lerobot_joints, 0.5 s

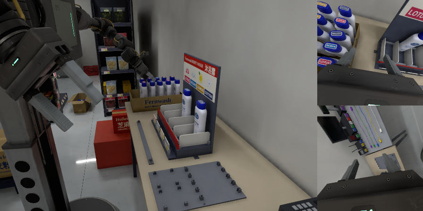R joints 93 117 -72 143 -72 -9 38, 312 -562 475, 63 -14 -77, -75 16 -64, 70. L joints 62 76 -96 125 -22 -52 -67, 483 430 268, 68 9 -73, 13 -99 0, 82. Torso joints 916. Base. Camera 417 -879 607, 7 92 -38, 100 -8 -1
{"right_j1.pos": 93.2, "right_j2.pos": 116.9, "right_j3.pos": -72.5, "right_j4.pos": 142.7, "right_j5.pos": -72.2, "right_j6.pos": -9.4, "right_j7.pos": 37.7, "right_grip.pos": 64, "left_j1.pos": 61.6, "left_j2.pos": 75.7, "left_j3.pos": -96.0, "left_j4.pos": 124.8, "left_j5.pos": -21.5, "left_j6.pos": -52.0, "left_j7.pos": -67.1, "left_grip.pos": 75, "t1.pos": 915.9, "forward.pos": 0.0, "left.pos": 0.0, "turn_left.pos": 0.0}

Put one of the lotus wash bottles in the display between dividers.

{"right_j1.pos": 93.2, "right_j2.pos": 116.9, "right_j3.pos": -72.5, "right_j4.pos": 142.6, "right_j5.pos": -72.2, "right_j6.pos": -9.5, "right_j7.pos": 37.7, "right_grip.pos": 64, "left_j1.pos": 49.9, "left_j2.pos": 89.8, "left_j3.pos": -100.4, "left_j4.pos": 119.4, "left_j5.pos": 3.9, "left_j6.pos": -34.3, "left_j7.pos": -87.0, "left_grip.pos": 75, "t1.pos": 916.0, "forward.pos": 0.1, "left.pos": 0.0, "turn_left.pos": 0.0}
